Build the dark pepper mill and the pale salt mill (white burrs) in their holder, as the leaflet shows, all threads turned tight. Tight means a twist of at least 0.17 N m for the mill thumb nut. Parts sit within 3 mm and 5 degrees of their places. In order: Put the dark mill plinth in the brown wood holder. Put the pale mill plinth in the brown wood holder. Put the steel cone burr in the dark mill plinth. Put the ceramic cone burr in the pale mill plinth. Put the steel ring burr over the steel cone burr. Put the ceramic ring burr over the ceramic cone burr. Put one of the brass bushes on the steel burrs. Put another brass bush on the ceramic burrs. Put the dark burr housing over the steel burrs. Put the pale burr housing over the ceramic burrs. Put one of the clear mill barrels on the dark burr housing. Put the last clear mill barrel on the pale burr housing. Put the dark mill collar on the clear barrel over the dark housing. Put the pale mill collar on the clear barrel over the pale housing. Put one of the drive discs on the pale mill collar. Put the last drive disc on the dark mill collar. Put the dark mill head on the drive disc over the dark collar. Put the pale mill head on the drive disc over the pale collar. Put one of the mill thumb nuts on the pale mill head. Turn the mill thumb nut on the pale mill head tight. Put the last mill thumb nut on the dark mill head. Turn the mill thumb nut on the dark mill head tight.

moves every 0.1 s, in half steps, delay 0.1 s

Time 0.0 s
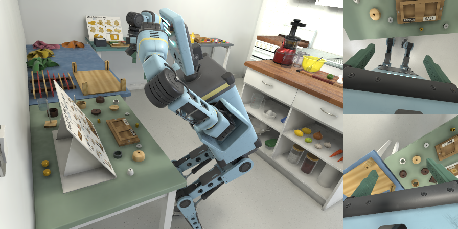C529 R458599577500600500519500402110e513563628 L486598486500600499481501598110e503571416

hold
L498502484499504503500
L496504458498510507500
L493506428499516509500
L491508402500520511500
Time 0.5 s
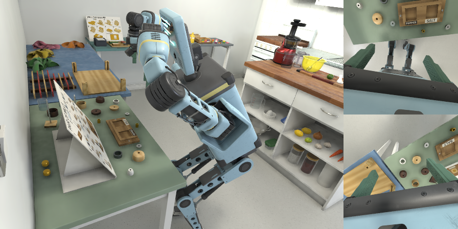C529 R458599578500600500519500402110e513563628 L485599478496600499487501599110e505574409

L490512388499522513500
L490512381499522513500e550546409
L489512380499522513500e560548412
L489510380499522513500
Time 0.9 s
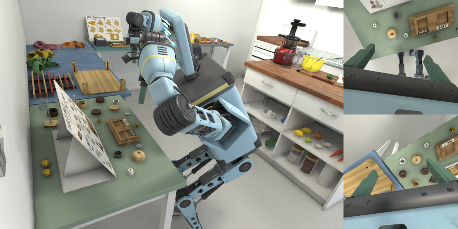C529 R458599577500600500519500402110e513563628 L482601453486599501504500600110e516584389

L490512381501522513500
L490512381501522514500e581546433
L490510381501522514500e589540441
L490510381503522514500e584542452
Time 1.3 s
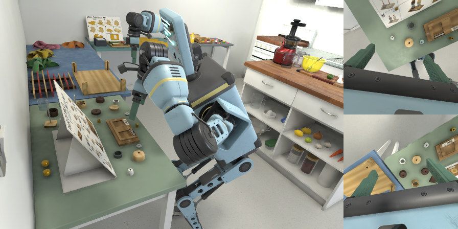C529 R458599577500600500519500402110e513563628 L480603427476597505520500598110e533595374

L490512383503522512500e575544462
L490510381503522514500
L490510381503524514500
L490510381503524514500
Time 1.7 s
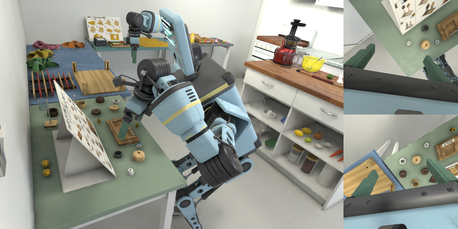C529 R458599577500600500519500402110e513563628 L478606401469594513537499593110e548604368

L490512381503522514500
L490510383505522513500
L493510389505522513500
L492510398507522512500e513502499
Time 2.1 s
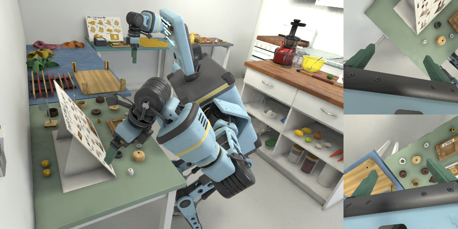C529 R458599577500600500519500402110e513563628 L476608376463590523552500586110e555609366

L493506417506520510500e500498500
L494502442504516509500
L496504469502512506500
L497502488
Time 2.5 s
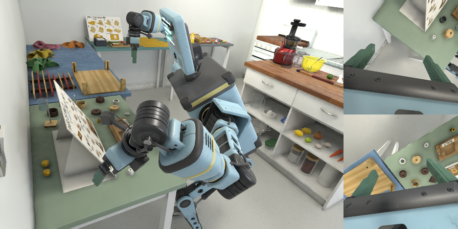C529 R458599577500600500519500402110e513563628 L475609363461587531562500579110e554609366

hold
hold
hold
hold
hold
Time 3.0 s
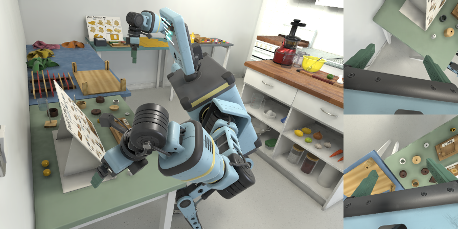C529 R458599577500600500519500402110e513563628 L475609362461587531562500578110e554609366

B500497505
B499493512
B498488521
B498483528
B498478536
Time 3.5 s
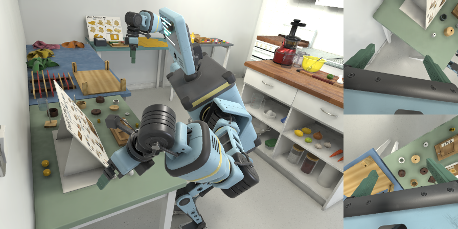C529 R455599576500600500524500403110e506563629 L481609362460587530559500581110e562609370

B498474542
B497471548
B497468553
B497466557
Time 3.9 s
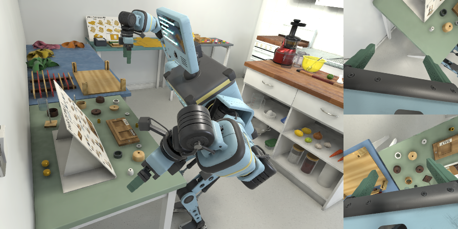C529 R446599571500600500536500407110e489563631 L500609363456587524548500588110e581609382

B497464560
B497463562
B497463563
B498463563
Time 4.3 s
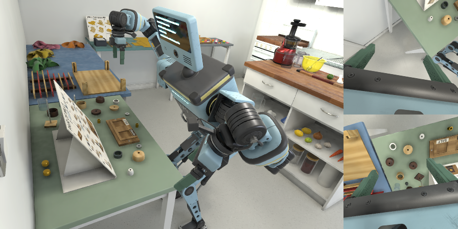C529 R436599563500600500553500415110e466563629 L527609368452587516531500595110e602609401

B498463562
B497464559
B497466556
B497469552
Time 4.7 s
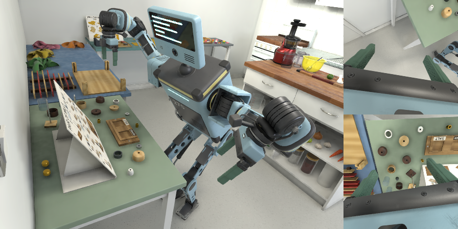C529 R426599553500600500567500426110e445563624 L551609377450587507513500599110e619609424

B497473546
B498476540
B498480533
B498484526
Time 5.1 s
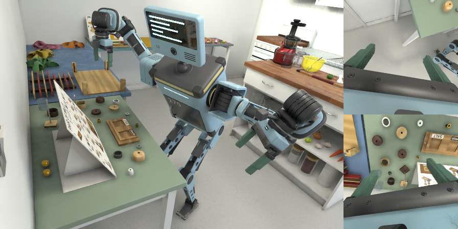C529 R421599545500600500576500436110e431563618 L568609387450586500500500600110e629609441

B499489518
B500495510
hold
hold
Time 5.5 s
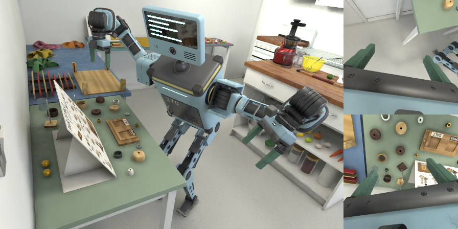C529 R419599542500600500579500439110e427563616 L574609391450587497495500600110e631609446

hold
hold
hold
hold
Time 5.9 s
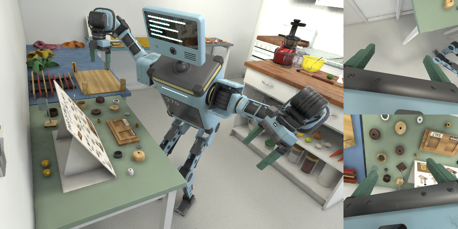C529 R419599542500600500579500439110e427563616 L574609391450587498495500600110e631609446

hold
R500492500e503492501 L500492500e497500497
R501480502e507478502 L501478502e491494493
R501466502e510464503 L501464502e486484493
R501454502498500501500e512456502 L501454502e481476490
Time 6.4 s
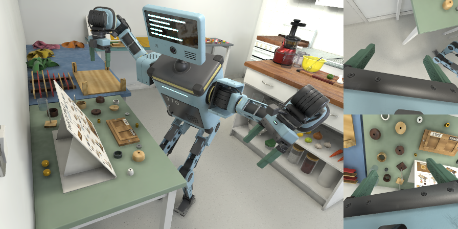C529 R420596542500600500579500439110e429558616 L574606391450586498495500600110e629607445

R500450500e511454500 L500450500e480472488
R500456500e508456499 L500456500e484472493
R500460500e506458500 L500460500498500501500e490470496
R500460500e506458500 L500460500e490470497
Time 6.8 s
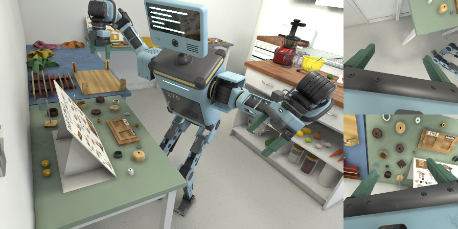C529 R420586542500600499579500439110e431549616 L574595391450586497495500600110e626601443

R500460500e506458500 L500460500e493464498
R500460500e504458500 L500460500e496458501
R500458500e504456500 L500458500e497456503
R500458500e506454500 L500458500e497456503
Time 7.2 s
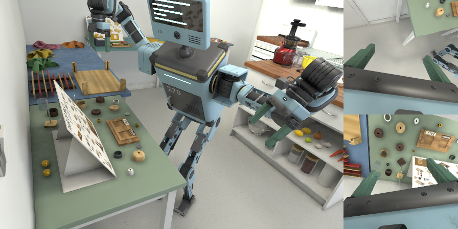C529 R420577542500600499579500439110e432539616 L574586391449586497495501600110e625593443

R500458500e506454500 L500460500e499456503
R500460500e504456499 L499462498e497456503
R499468498e502458499 L499468498502500499500e499460503
R497480499502500499500e499464498 L499480498e504468505
